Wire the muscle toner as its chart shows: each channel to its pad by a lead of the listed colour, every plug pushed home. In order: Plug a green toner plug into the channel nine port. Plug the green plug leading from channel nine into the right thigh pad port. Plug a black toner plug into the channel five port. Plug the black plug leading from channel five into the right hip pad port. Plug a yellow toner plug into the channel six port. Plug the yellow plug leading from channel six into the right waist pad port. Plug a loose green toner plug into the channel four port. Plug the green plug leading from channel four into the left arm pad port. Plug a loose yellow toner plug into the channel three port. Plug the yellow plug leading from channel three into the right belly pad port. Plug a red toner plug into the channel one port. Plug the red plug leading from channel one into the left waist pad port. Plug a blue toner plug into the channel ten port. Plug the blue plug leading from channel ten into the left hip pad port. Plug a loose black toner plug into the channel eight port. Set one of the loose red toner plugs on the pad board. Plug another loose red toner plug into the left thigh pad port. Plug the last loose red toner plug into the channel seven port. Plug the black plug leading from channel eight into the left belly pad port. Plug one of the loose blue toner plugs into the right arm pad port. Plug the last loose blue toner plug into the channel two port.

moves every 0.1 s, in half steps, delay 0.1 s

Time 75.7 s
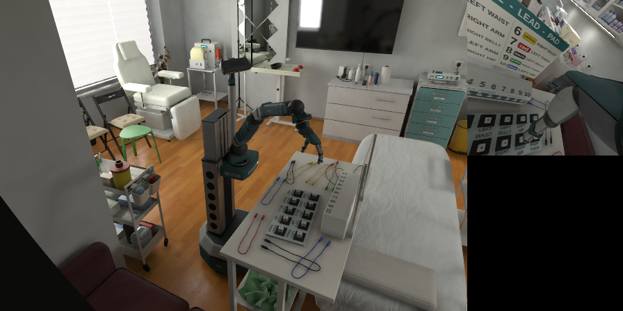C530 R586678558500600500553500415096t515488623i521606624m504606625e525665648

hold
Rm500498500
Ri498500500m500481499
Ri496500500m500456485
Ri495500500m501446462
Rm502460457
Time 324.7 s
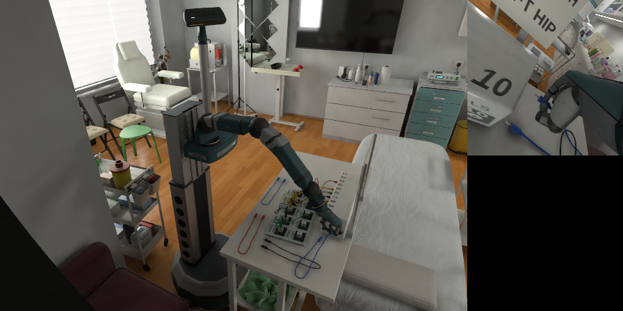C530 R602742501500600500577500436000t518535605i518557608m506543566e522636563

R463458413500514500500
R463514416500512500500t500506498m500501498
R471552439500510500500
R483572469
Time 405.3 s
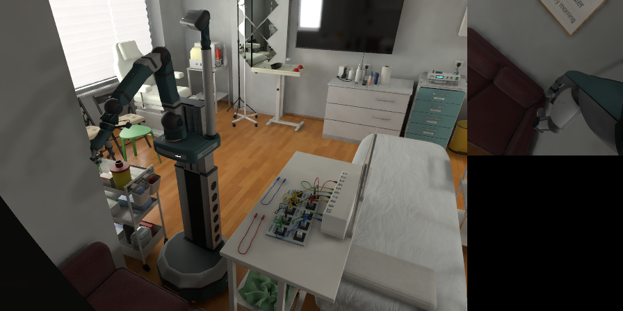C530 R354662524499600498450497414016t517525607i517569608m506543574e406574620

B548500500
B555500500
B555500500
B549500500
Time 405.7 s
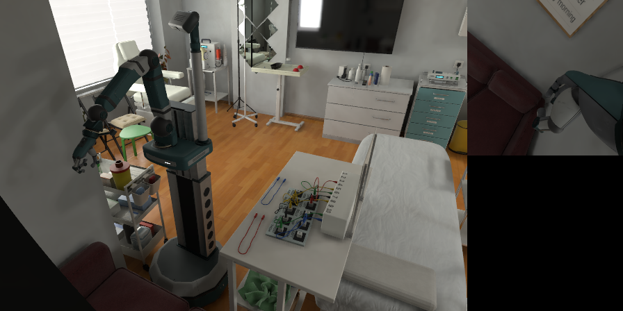C530 R342662504499600498450498414016t517525607i517569608m506543574e394574601

B537500500
B522500500
hold
hold
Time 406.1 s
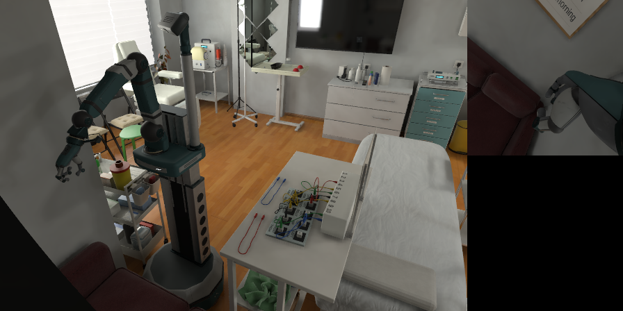C530 R336663494499600498450498414016t517525607i517569608m506543574e389574592

hold
hold
hold
hold
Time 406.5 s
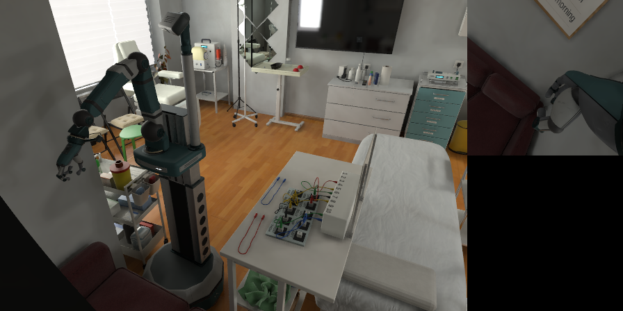C530 R337662495499600498450498414016t517525607i517569608m506543574e389574592

hold
E505500
E522503
E549507
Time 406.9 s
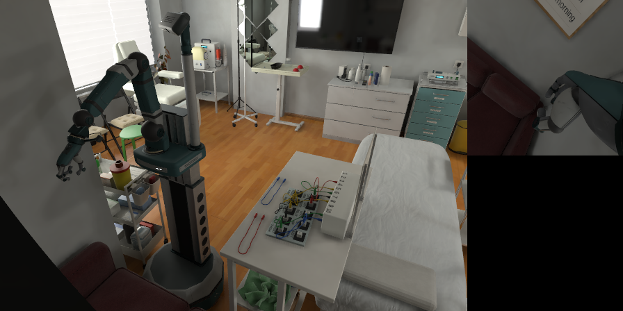C530 R337662495499600498450498414016t517525607i517569608m506543574e389574592

E581512
E611516
E635519
E652522
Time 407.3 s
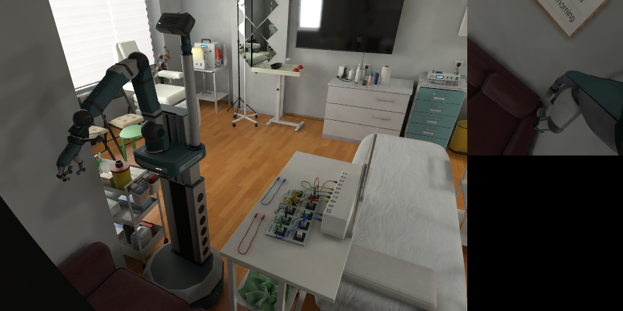C530 R337662495499600498450498414016t517525607i517569608m506543574e389574592

E660523
E659523
E650522
E632519
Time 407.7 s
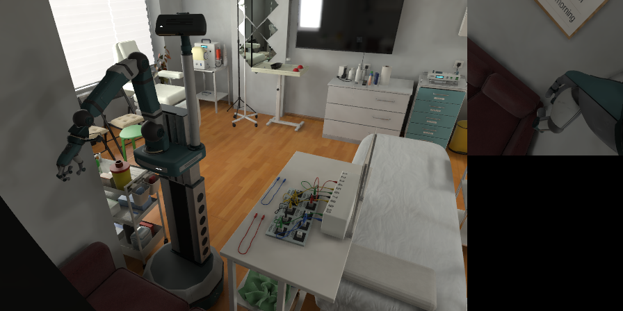C530 R337662495499600498450498414016t517525607i517569608m506543574e389574592

E607515
E575511
E543506
hold
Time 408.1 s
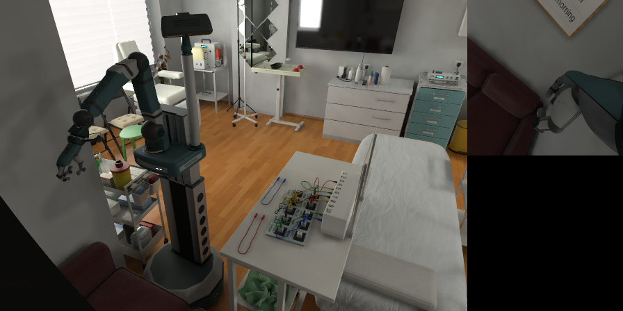C530 R337662495499600498450498414016t517525607i517569608m506543574e389574592

hold
hold
hold
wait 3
R500506500
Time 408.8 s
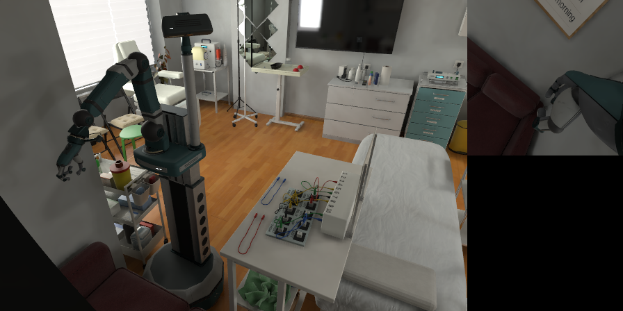C530 R337662495499600498450498414016t517525607i517569608m506543574e389574592

R500512500e500512500
R500520500e502524501
R500528500e501532503
R500534500e500536500
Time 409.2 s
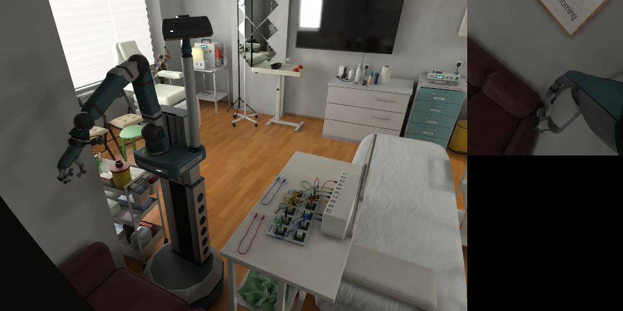C530 R337667495499600498450498414016t517525607i517569608m506543574e389578592

R500542500e500540500
R500548500e499542497
R500552500e497542496
R500548500e499542497
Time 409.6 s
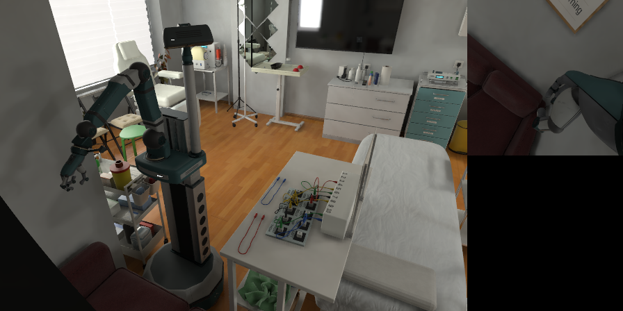C530 R337677495499600498450498414016t517525607i517569608m506543574e388587592

R500542500e500542500
R500540500e500542500
R500540500e500542500
R500542500e500542500
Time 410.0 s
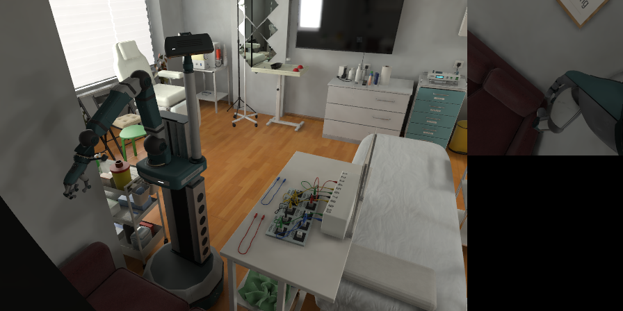C530 R337686495499600498450498414016t517525607i517569608m506543574e388596592

R500544500e500542500
R500542500e500542500
R500542500e500542500
R500540500e500542500
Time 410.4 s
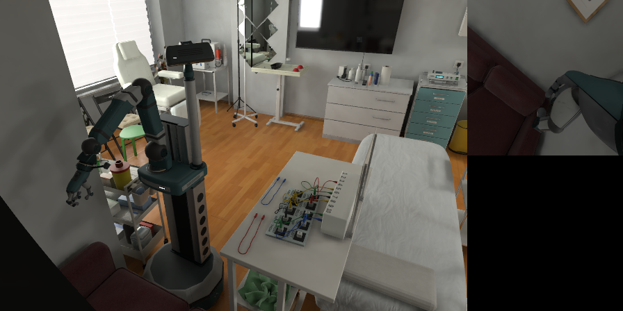C530 R337695495499600498450498414016t517525607i517569608m506543574e388605592

R500540500e502542501
R500542500e500542500
R500542500e500542500
R500544500e500542500
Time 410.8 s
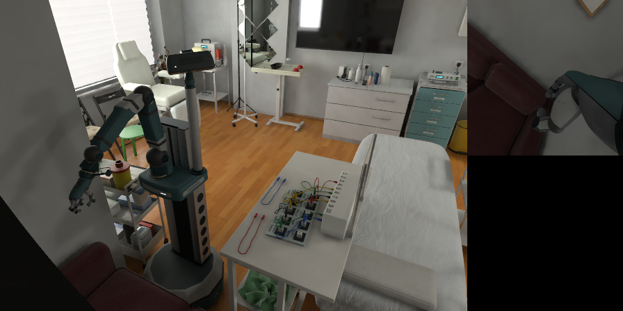C530 R337704495499600498450498414016t517525607i517569608m506543574e388614592

R500542500e500542500
R499540502e502542501
R500540500e502542501
R500544500e500542500
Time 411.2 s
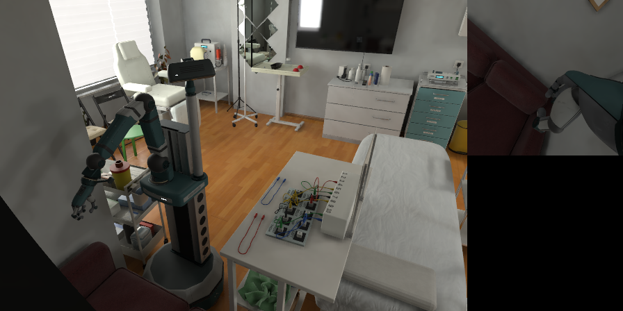C530 R337713495499600498450498414016t517525607i517569608m506543574e388623592

R500542500e500542500
R500540500e500542500
R500540500e500542500
R500542500e500542500
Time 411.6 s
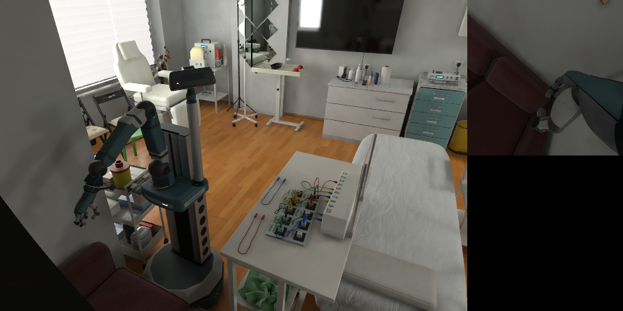C530 R337722495499600498450498414016t517525607i517569608m506543574e388632592

R500544500e500542500
R500540500e500542500
R500542500e500542500
R500542500e500542500
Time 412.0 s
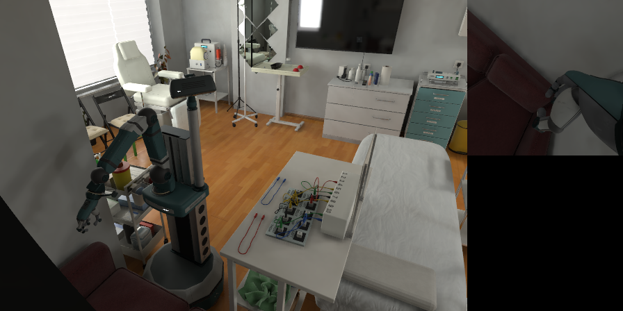C530 R337731495499600498450498414016t517525607i517569608m506543574e388641592

R500542500e500542500
R500540500e502542501
R500538500e501542503
R500532500e503542504
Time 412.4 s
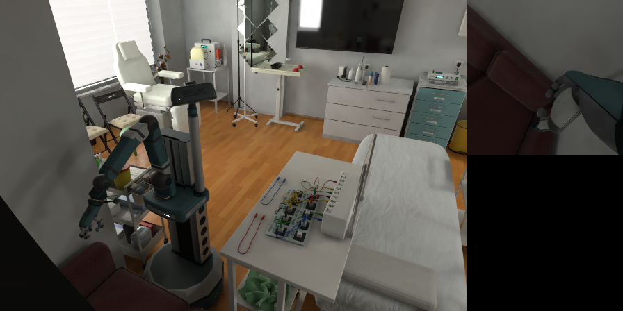C530 R337740495499600498450498414016t517525607i517569608m506543574e388650592

R500524500e502534505
R500516500e501522503
R500508500
hold
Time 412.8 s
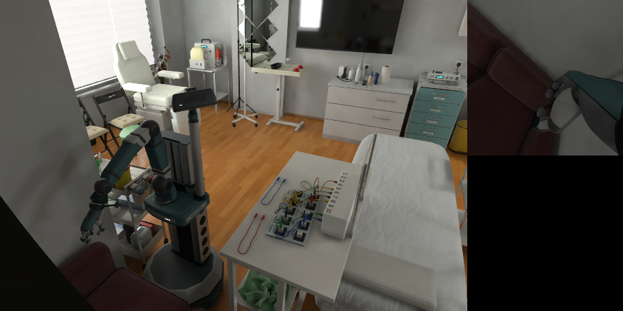C530 R337744495499600498450498414016t517525607i517569608m506543574e389655592

hold
hold
R500502500
R500506500
R500512500e500514500
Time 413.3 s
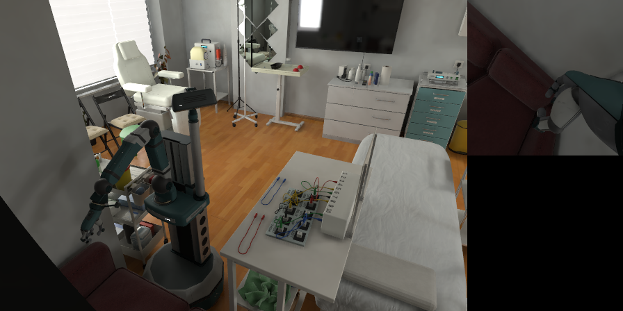C530 R337744495499600498450498414016t517525607i517569608m506543574e389655592

R500520500e501524503
R500528500e501530503
R500534500e500534500
R500542500e500540500
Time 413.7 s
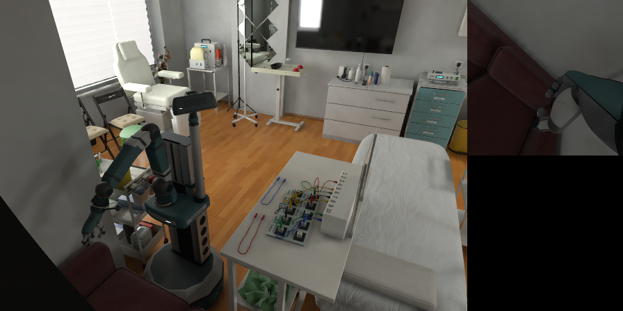C530 R337750495499600498450498414016t517525607i517569608m506543574e389661592

R500548500e499542497
R500550500e497542496
R500548500e499542497
R500546500e498542499
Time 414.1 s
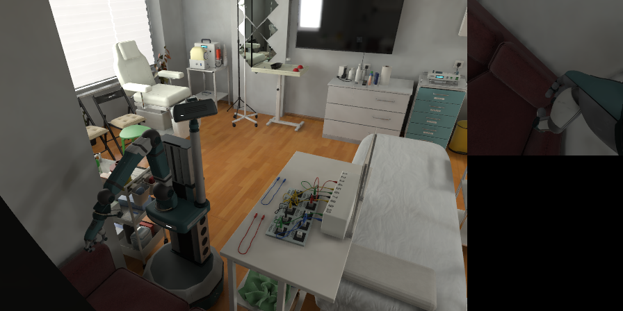C530 R337760495499600498450498414016t517525607i517569608m506543574e388670592

R500544500e500542500
R500542500e500542500
R500540500e502542501
R500540500e502542501
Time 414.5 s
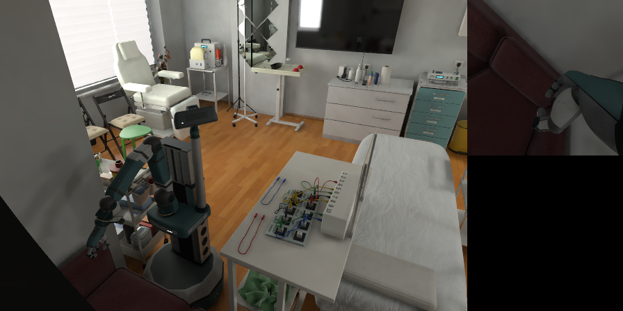C530 R337770495499600498450498414016t517525607i517569608m506543574e388680592

R500542500e500542500
R500542500e500542500
R500544500e500542500
R500542500e500542500
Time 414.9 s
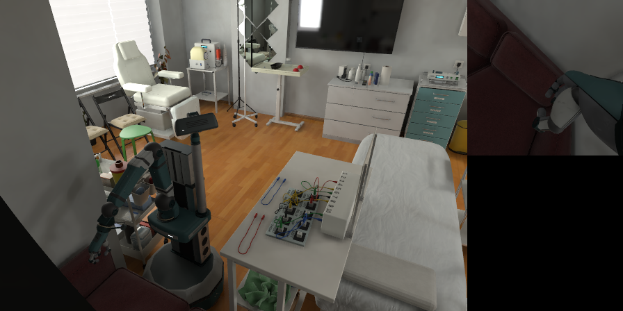C530 R337779495499600498450498414016t517525607i517569608m506543574e388689592

R500540500e500542500
R500542500e500542500
R500542500e500542500
R500540500e502542501
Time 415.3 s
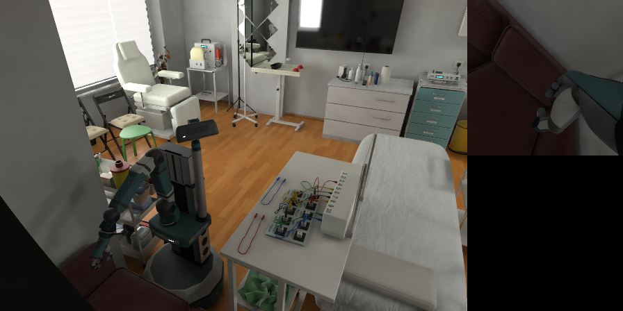C530 R337788495499600498450498414016t517525607i517569608m506543574e388698592

R499542502e500542500
R500542500e500542500
R500542500e500542500
R500540500e500542500
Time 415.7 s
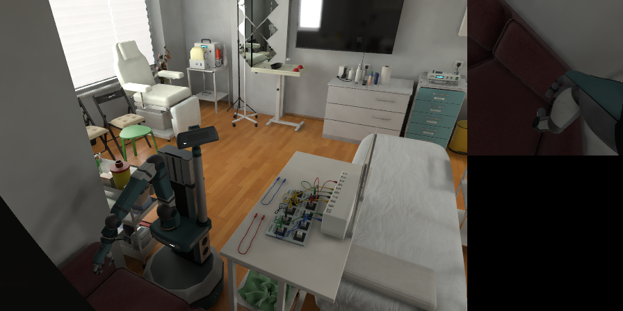C530 R337797495499600498450498414016t517525607i517569608m506543574e388707592

R500542500e500542500
R500542500e500542500
R500542500e500542500
R500542500e500542500
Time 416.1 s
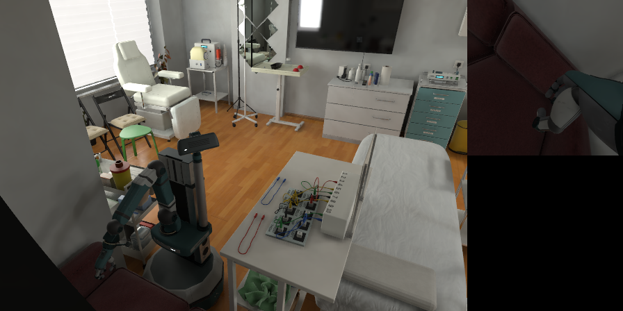C530 R337806495499600498450498414016t517525607i517569608m506543574e388716592

R500544500e500542500
R500542500e500542500
R500538500e502542501
R500540500e502542501
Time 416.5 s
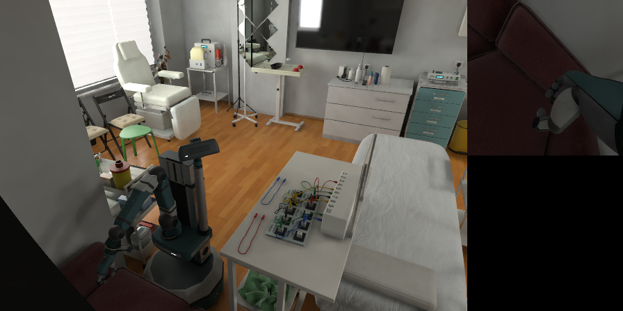C530 R337815495499600498450498414016t517525607i517569608m506543574e388725592

R500544500e500542500
R500540500e500542500
R500532500e503542504
R500524500e502536505
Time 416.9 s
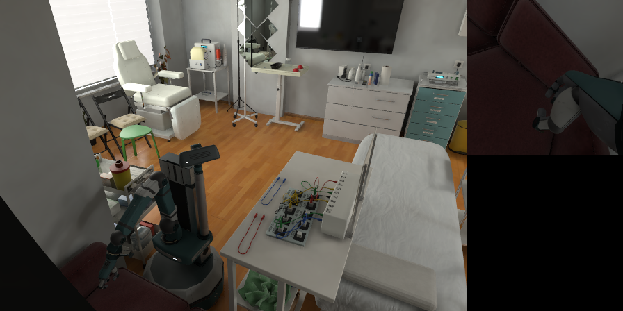C530 R337823495499600498450498414016t517525607i517569608m506543574e389734592

R500518500e501524503
R500510500e500510500
hold
hold
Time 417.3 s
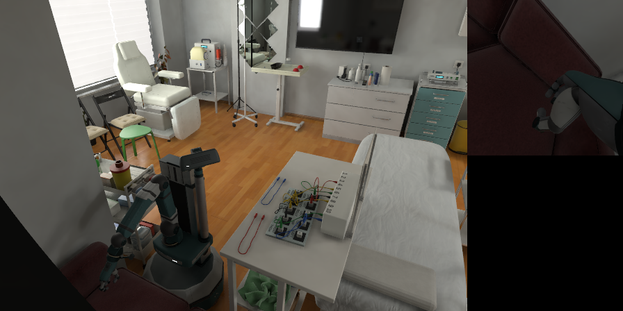C530 R337825495499600498450498414016t517525607i517569608m506543574e389737592

R511504474502494501500
R525508445502486501500
R541514417504478502500
R553514401503474504500
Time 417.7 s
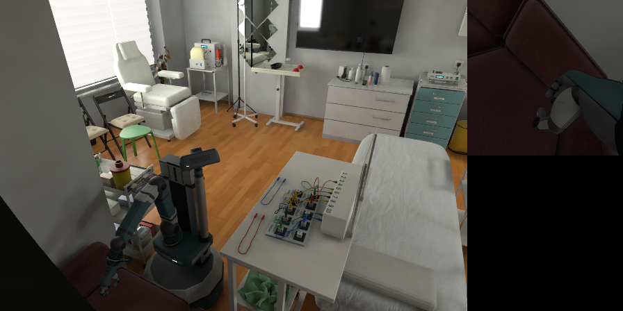C530 R341827485498600500458499409016t517525607i517569608m506543574e386738585

R565516396501474503500
R573516398501474503500
R579516398501474503500
R584514401501474503500
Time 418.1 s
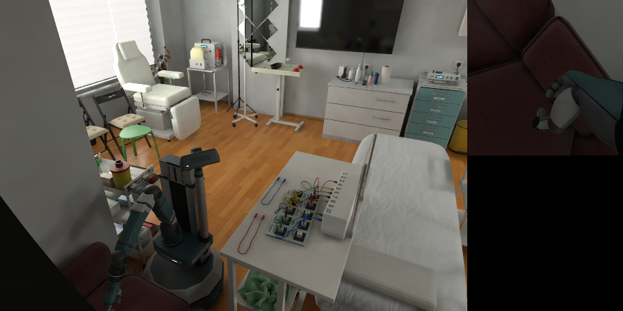C530 R355830463496600502477501403016t517525607i517569608m506543574e383742569

R591514406501474503500
R594514413501474503500
R601514418501474503500
R602514423501476503500
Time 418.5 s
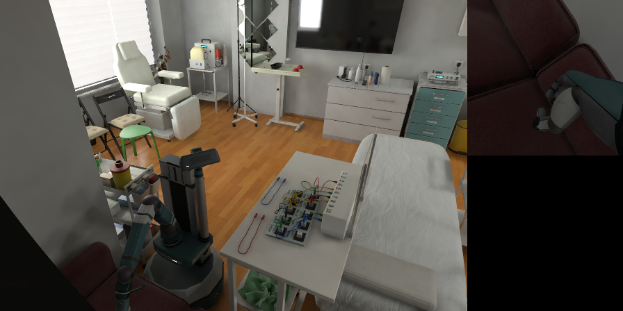C530 R373833444493600503496502400016t517525607i517569608m506543574e385748554

R604514433498476504500
R607514441498476504500
R610514449498476504500
R610516454498476504500
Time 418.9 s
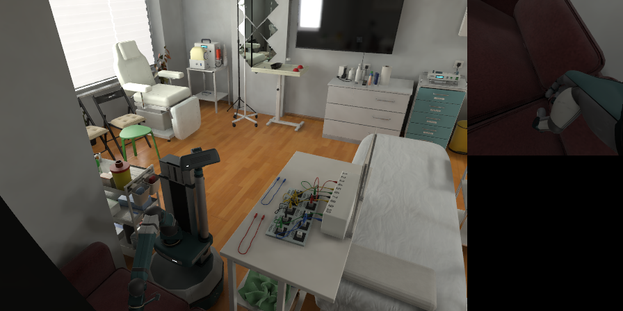C530 R395836431490600502514503401016t517525607i517569608m506543574e391756543

R610514463497476505500
R610516472496476505500
R609516478496476505500
R606516483496476505500
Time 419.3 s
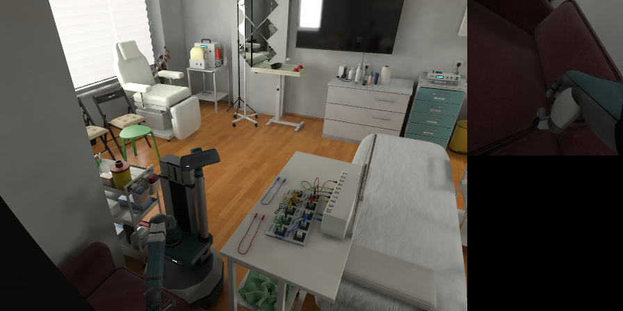C530 R417839424487599498531502405016t517525607i517569608m506543574e400762536

R606516488496476505500
R606514492496476505500
R606516497496478503500
R603516499496480503500
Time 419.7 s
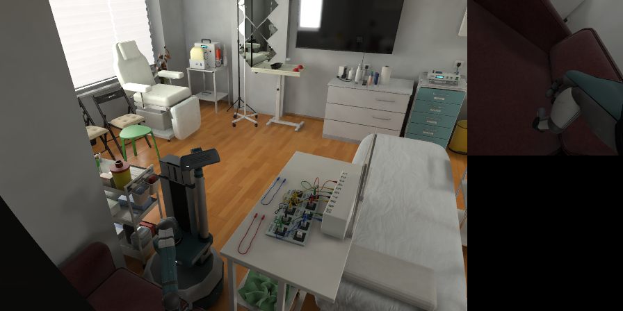C530 R439843422484598493547502412016t517525607i517569608m506543574e408769532

R599518502496480503500
R595518507495482502500
R588518512496484500500
R582518514497486501500
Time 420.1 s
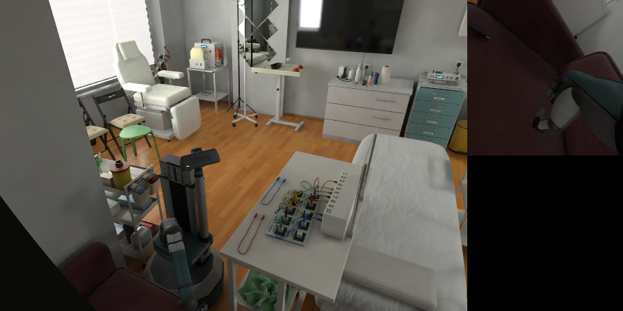C530 R459846423484598488559500419016t517525607i517569608m506543574e416774531

R575518515499486502500
R570518517500488500500
R566520519500490500500
R565518518498490499500
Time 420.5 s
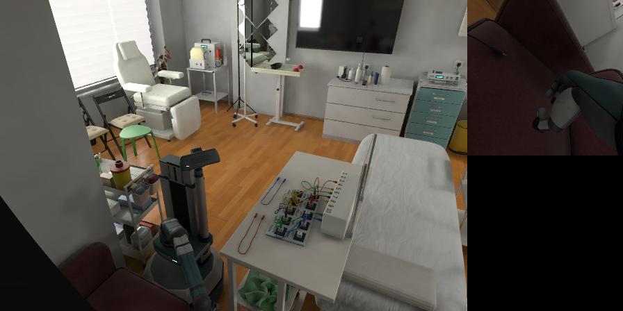C530 R474850426484598487566501425016t517525607i517569608m506543574e423779530

R562520519498490499500
R561518521500492500500
R553516519500492500500
R544512515500494500500
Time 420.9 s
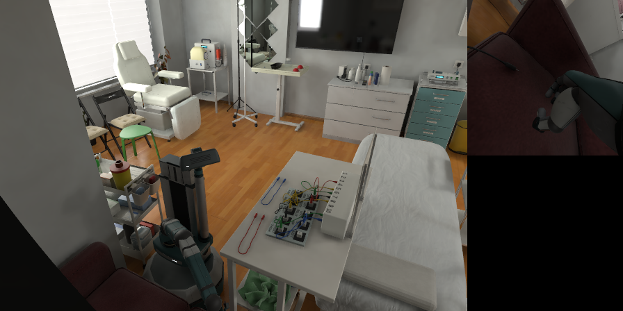C530 R486854430485598485571500430016t517525607i517569608m506543574e428783530

R524506510
R509504504
hold
hold
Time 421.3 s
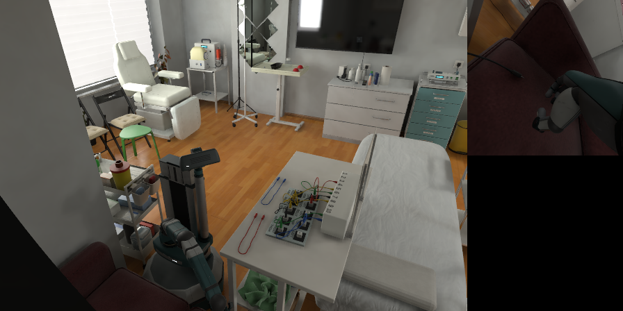C530 R490855431485598485572500430016t517525607i517569608m506543574e430784531

hold
hold
hold
R500498500
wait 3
R516506503500498500500
R532512507500496500500
R539516510500494500500
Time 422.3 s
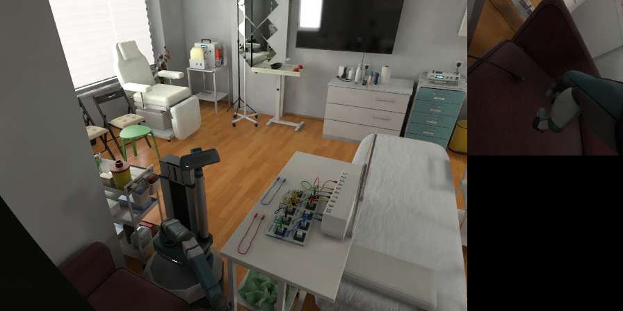C530 R493856432486598485573500432016t517525607i517569608m506543574e431786530

R539516510500494500500
R539516510500494500500
R539518510500494500500
R541516511498494499500
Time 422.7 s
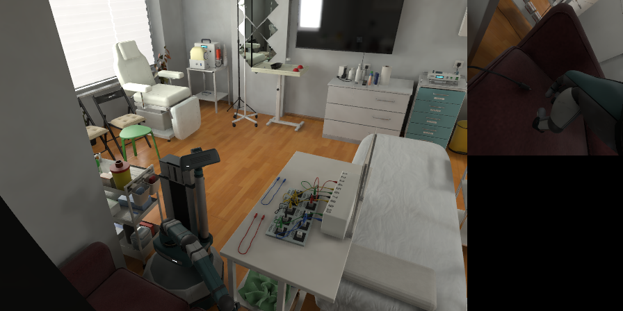C530 R501860434486598485576501435016t517525607i517569608m506543574e436792530

R539516512498494499500
R539514512500494500500
R535512511
R521508508500498500500
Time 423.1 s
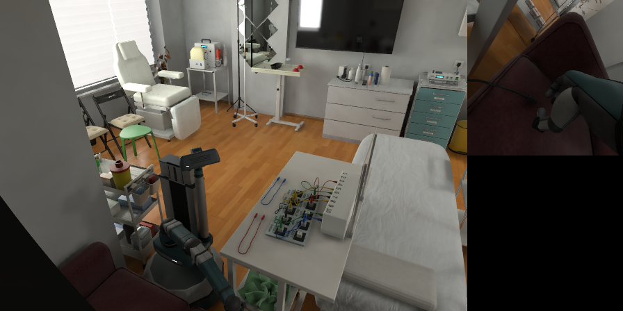C530 R509863436487598484578501438016t517525607i517569608m506543574e439799530

R507502504
hold
hold
hold
R502512501t500501500i500499500
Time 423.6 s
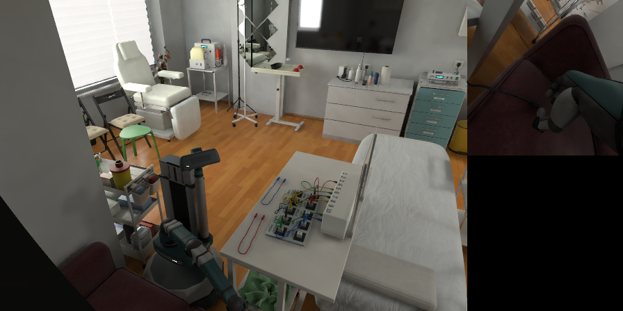C530 R510864436487598484579500438016t517525607i517569608m506543574e440799530

R505526504t500503499i500497499m500500499
R505530504500500500500t500501500i500499500m500501500
R503526504t500502499i500498499
R502524501t501500500i500499500m500500501
